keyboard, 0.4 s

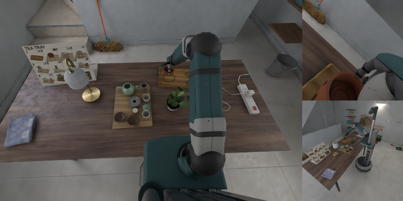R 134 730 703, -1 100 -1, -3 1 100, 57, tips 15 -2 125, 15 94 126, 6 45 63. Base. Head 0 60. Camera 848, 0 87 50, 100 0 0

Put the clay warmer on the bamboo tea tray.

> d9 f17 w6 e1 x15
